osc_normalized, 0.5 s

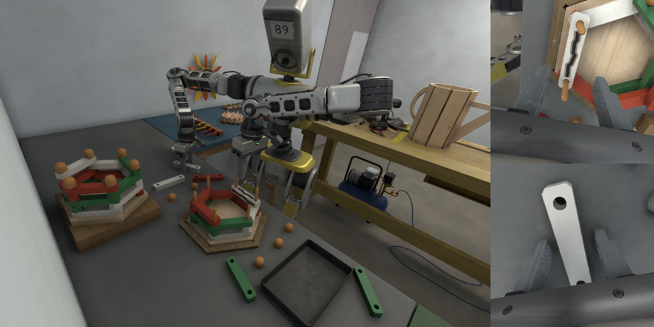R 285 -303 13, 0 0 -100, 97 26 0, 50. L 371 46 160, 0 0 -100, 97 -24 0, 50. Base. Camera 956 367 553, -76 -43 -48, -53 84 9

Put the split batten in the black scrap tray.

[0.000, 0.000, 0.000, 0.000, 0.000, 0.000, 0.09, 0.003, 0.000, -0.325, 0.000, 0.000, 0.000, 0.09, 0.000, 0.000, 0.000]
